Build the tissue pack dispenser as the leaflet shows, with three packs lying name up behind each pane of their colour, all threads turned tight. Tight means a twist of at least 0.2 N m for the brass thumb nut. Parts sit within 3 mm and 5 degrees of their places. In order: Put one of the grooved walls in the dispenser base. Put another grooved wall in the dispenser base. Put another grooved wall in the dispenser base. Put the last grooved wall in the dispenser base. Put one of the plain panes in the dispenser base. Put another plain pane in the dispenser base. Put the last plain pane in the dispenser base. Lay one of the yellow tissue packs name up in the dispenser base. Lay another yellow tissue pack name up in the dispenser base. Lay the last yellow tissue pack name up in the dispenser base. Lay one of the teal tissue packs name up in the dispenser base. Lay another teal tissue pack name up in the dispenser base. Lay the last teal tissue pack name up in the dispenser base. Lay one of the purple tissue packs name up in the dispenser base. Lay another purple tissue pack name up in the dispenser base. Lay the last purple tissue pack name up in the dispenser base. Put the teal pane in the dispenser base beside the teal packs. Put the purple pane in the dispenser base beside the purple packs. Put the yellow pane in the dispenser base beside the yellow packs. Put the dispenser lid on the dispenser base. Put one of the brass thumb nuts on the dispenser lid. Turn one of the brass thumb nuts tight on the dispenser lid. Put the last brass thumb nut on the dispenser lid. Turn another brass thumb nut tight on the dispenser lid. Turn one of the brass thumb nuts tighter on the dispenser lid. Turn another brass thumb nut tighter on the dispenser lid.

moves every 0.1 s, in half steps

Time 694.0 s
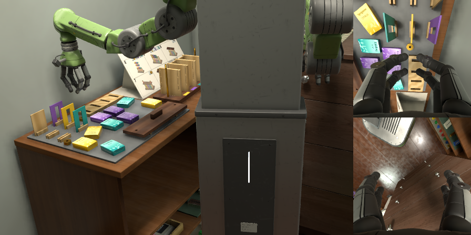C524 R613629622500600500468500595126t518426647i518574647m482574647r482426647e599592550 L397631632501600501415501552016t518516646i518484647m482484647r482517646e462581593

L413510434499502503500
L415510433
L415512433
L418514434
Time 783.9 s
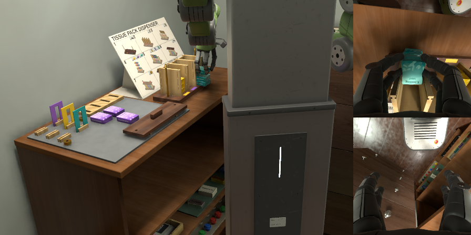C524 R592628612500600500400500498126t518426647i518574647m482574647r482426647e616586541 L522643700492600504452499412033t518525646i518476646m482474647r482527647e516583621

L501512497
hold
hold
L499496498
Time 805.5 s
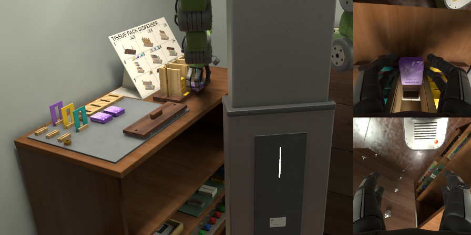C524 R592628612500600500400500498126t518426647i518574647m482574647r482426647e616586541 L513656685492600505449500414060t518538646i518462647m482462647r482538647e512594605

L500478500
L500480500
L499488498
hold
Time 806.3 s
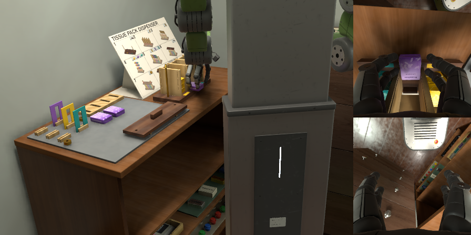C524 R592629612500600500400500498126t518426647i518574647m482574647r482426647e616586541 L513651683492600505449500414055t518535647i518465647m482464647r482535647e512595604

L489488438499512498500t500488500i500512500m500512500r500488500
L476486416499520498500t500488500i500512500m500512500r500488500
L458488407497530499500t500499500i500502500m500503500r500497500
L445492411496542497500t500496499i500506498m500506498r500494498
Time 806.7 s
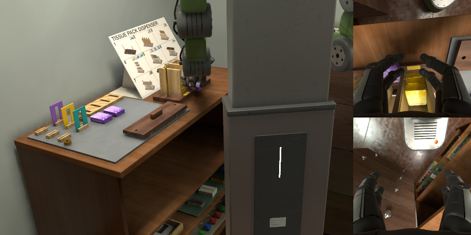C524 R592628612500600500400500498126t518426647i518574647m482574647r482426647e616586541 L508649669494600506437501422032t518523647i518476647m482475647r482524647e509600590

L433498424496552497500t500496500i500504500m500504500r500496500
L425502435496558497500t500496500m500505500r500495500
L414504449496554500500t500497501i500503501
L403506459496542500500t500497499i500504499m500504499r500496499
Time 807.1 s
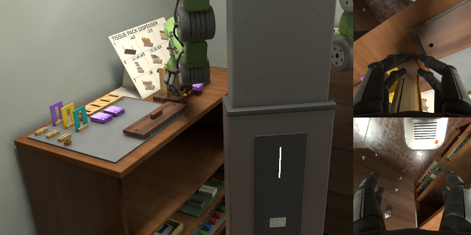C524 R592628612500600500400500498126t518426647i518574647m482574647r482426647e616586541 L490649654498600505411501455024t518520647i518480647m482480646r482519646e506602577

L397508464496518500500t500499500i500502500m500501500r500499500
L392506467496496500500
L391504465496478500500
L393502464496466502500
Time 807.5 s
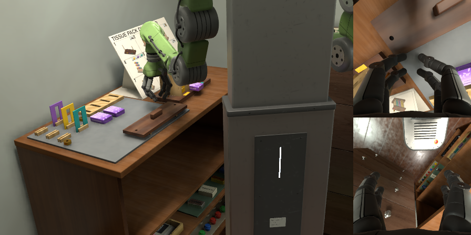C524 R592628612500600500400500498126t518426647i518574647m482574647r482426647e616586541 L471650648500600503412501453022t518519646i518481647m482481646r482519646e503602577

L395500463498460501500
L394500461498460501500
L395502460498462501500
L395502460498464501500
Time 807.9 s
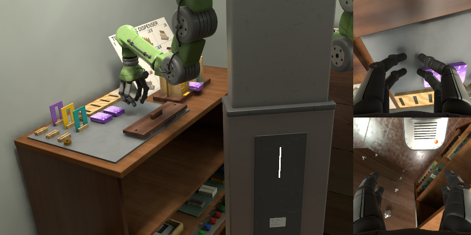C524 R592628612500600500400500498126t518426647i518574647m482574647r482426647e616586541 L447651639500600502430501428022t518519646i518481647m482481646r482519646e496601579

L395500460498468501500
L395500459498472501500
L400502460498480501500
L408502463498486501500
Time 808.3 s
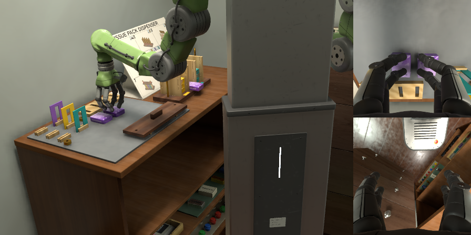C524 R592628612500600500400500498126t518426647i518574647m482574647r482426647e616586541 L427651631501600501443501418022t518519646i518481647m482481646r482519646e486598582

L430500472
L457498481
L482498491
hold
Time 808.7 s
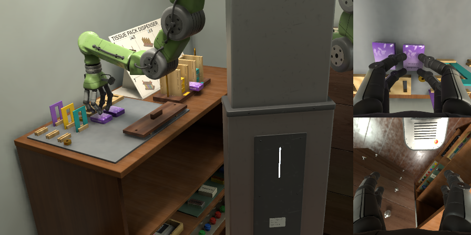C524 R592628612500600500400500498126t518426647i518574647m482574647r482426647e616586541 L416652627500600500446500416022t518519646i518481647m482481646r482519646e480596584

hold
hold
hold
L501500497500502500500
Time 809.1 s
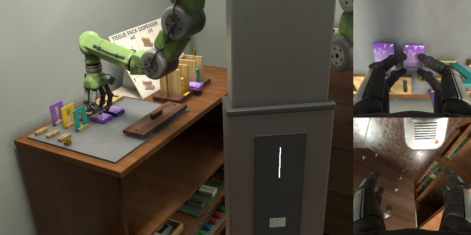C524 R592628612500600500400500498126t518426647i518574647m482574647r482426647e616586541 L417652627500600500445500416022t518519646i518481647m482481646r482519646e480596584

L501504497500506500500
L503508496500512500500
L502510495500514500500
L502514495500510500500
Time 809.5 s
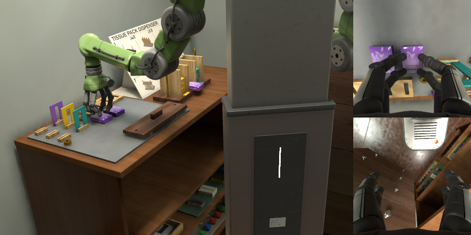C524 R592628612500600500400500498126t518426647i518574647m482574647r482426647e616586541 L416654626500600500439500421022t518519646i518481647m482481646r482519646e480596583

L501516497500506500500
L502514499
L504508498
L513502494
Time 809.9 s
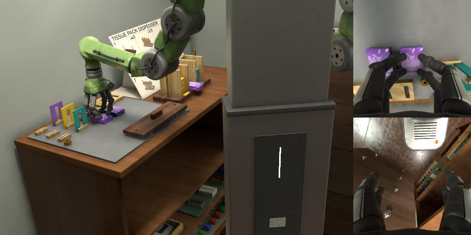C524 R592628612500600500400500498126t518426647i518574647m482574647r482426647e616586541 L417656626500600500438500422022t518519646i518481647m482481646r482519646e480597583

L521500485
L523502471i500499500
L516500461
L505500462
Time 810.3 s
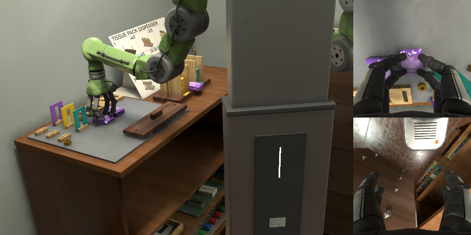C524 R592628612500600500400500498126t518426647i518574647m482574647r482426647e616586541 L420656621500600500437500422023t518519646i518481647m482481646r482519646e484599580

L496500469
L494502483
L496500493r500501500
Li500501500r500502501
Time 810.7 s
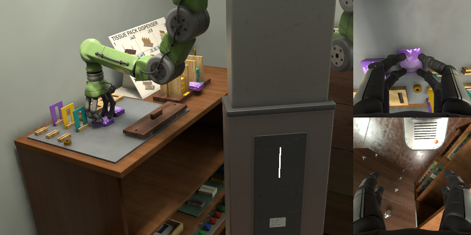C524 R592628612500600500400500498126t518426647i518574647m482574647r482426647e616586541 L419656618500600500438500422023t518519646i518480647m482481646r482518646e485599578

hold
Li500502500m500501500
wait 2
L501488497t500503500i500499500m500498501r500505501
L504476498501498502500t500509500i500492499m500491500r500512500
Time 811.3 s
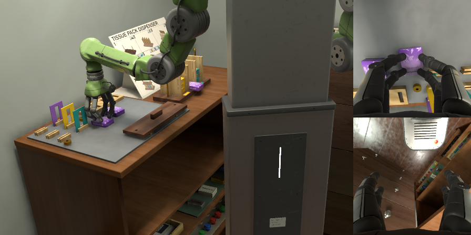C524 R592628612500600500400500498126t518426647i518574647m482574647r482426647e616586541 L419655618500600500438500422024t518520647i518480647m482481647r482519647e485599578

L513472496502494504500t500514500i500485500m500484500r500518500
L523478493504490504500t500516500i500483500m500483500r500516499
L529496490504488504500m500488500r500510500
L526508489503490505500
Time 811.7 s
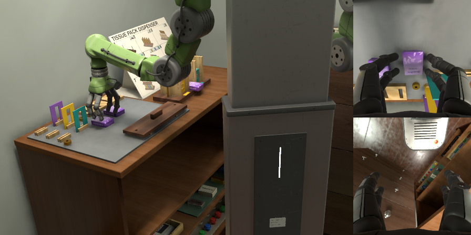C524 R592628612500600500400500498126t518426647i518574647m482574647r482426647e616586541 L423652616497600502443500418056t518537647i518464647m482464647r482537647e490600576

L516508492502494504500r500501500
hold
L500500500
hold
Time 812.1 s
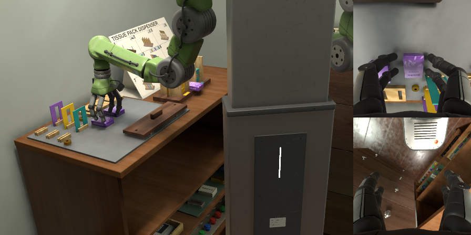C524 R592628612500600500400500498126t518426647i518574647m482574647r482426647e616586541 L424653616496600503445500417060t518538647i518462647m482462647r482538647e492601574

hold
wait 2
L500510496500496500500
L497522495500492500500
L497530495
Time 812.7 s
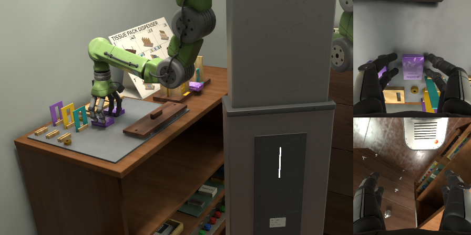C524 R592628612500600500400500498126t518426647i518574647m482574647r482426647e616586541 L424654615496600503446500416060t518538647i518462647m482462647r482538647e492601574

L499530498
L502520499
hold
hold
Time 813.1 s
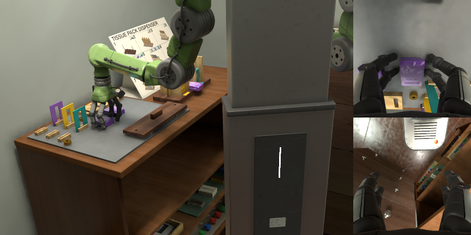C524 R592628612500600500400500498126t518426647i518574647m482574647r482426647e616586541 L424660615496600502448500415060t518538647i518462647m482462647r482538647e492602574

hold
Lt500494500i500506500m500506500r500494500
Lt500489500i500510500m500511500r500489500
Lt500496499i500506499m500506499r500494499
Lt500499500i500501500m500501500r500499500
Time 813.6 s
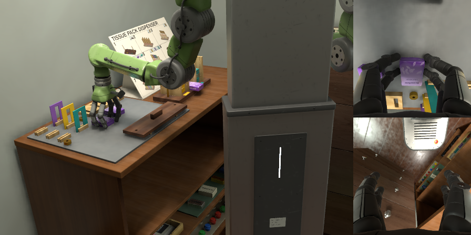C524 R592628612500600500400500498126t518426647i518574647m482574647r482426647e616586541 L424660615496600503448500415045t518530646i518469647m482469647r482531647e492602574

Lt500497500i500503500m500503500r500497500
Lt500495500i500505499m500506499r500494499
Li500506499m500507499r500493499
Lt500500501i500500501m500501500r500499500
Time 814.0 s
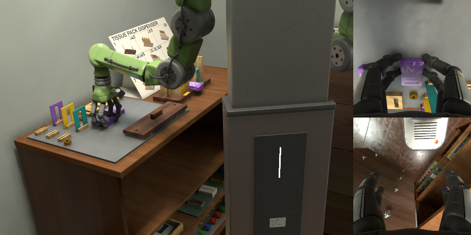C524 R592628612500600500400500498126t518426647i518574647m482574647r482426647e616586541 L424660615496600503448500415039t518528646i518473646m482472646r482528646e492602574

Lt500497499i500504499m500505499r500495499
Li500504499
L500490500t500496499i500505499m500506499r500494499
L500476500
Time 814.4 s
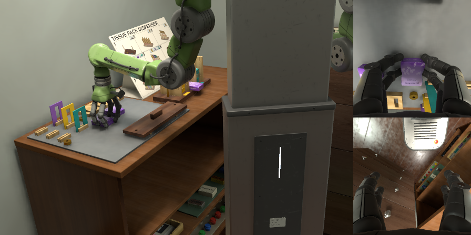C524 R592628612500600500400500498126t518426647i518574647m482574647r482426647e616586541 L424659615496600503448500415034t518525646i518476645m482474646r482527646e492602574

L511456508
L528436524
L546428542500502500500r500497500
L560430557i500500501m500502500r500498500
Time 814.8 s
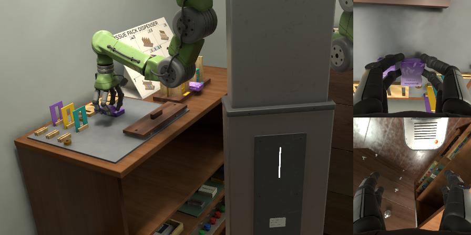C524 R592628612500600500400500498126t518426647i518574647m482574647r482426647e616586541 L429647620495600503447500415031t518524646i518477646m482475646r482526646e493601575

L571438565500504500500i500499501m500501500
L572442569501504502500
L575444570502504499500
L574444568502506499500t500501501r500498500
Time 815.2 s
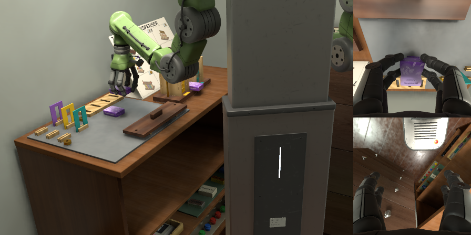C524 R592628612500600500400500498126t518426647i518574647m482574647r482426647e616586541 L443635634494600503445500416032t518524646i518476647m482474646r482527647e495599579

L576444567502506499500
L577444565500506500500
L579446564500506500500
L582448562502506499500t500499500
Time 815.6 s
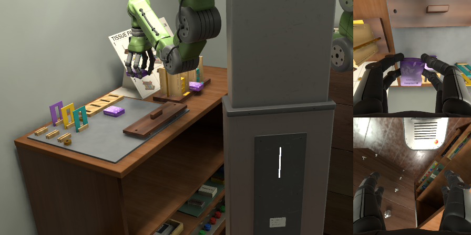C524 R592628612500600500400500498126t518426647i518574647m482574647r482426647e616586541 L459623649493600504442499419034t518525647i518476647m482474646r482527647e497593585

L584452561502506499500
L588458559
L590468560
L593478561503498501500m500502500
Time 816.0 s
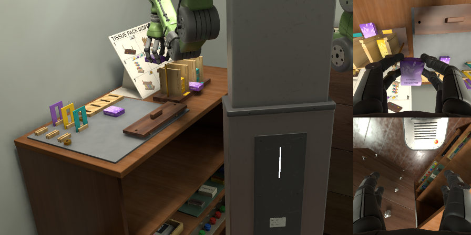C524 R592628612500600500400500498126t518426647i518574647m482574647r482426647e616586541 L477615662493600504440499420033t518524647i518476647m482474646r482527647e500585592

L595488560503496501500
L596496559502492499500
L596506559502490499500
L596514557502490499500
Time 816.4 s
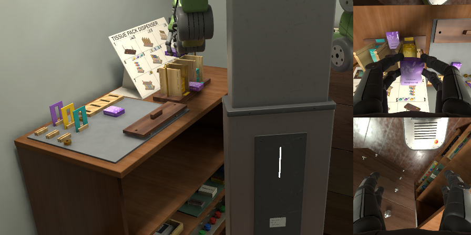C524 R592628612500600500400500498126t518426647i518574647m482574647r482426647e616586541 L497614675492600504444499417033t518524647i518475647m482474647r482527647e506583602

L588524552502490499500i500501500
L575536543503490501500
L551542531
L524540513504498498500
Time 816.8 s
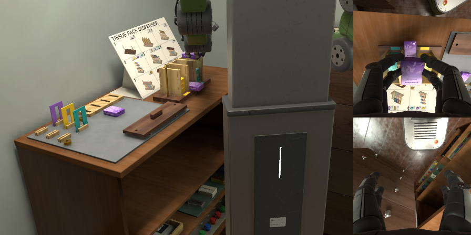C524 R593629612500600500400500498126t518426647i518574647m482574647r482426647e616586541 L513621685491599504449498414032t518524647i518476647m482474647r482527647e512586610

L504528500
L496512497
hold
hold
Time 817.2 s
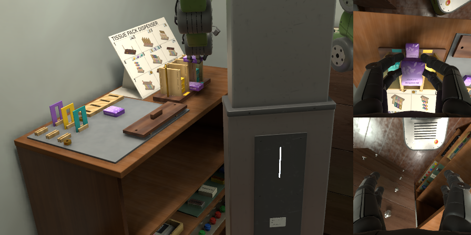C524 R592628612500600500400500498126t518426647i518574647m482574647r482426647e616586541 L514625685492600505449500414032t518524647i518476647m482474647r482527647e512588610

hold
hold
hold
L499500498500498500500
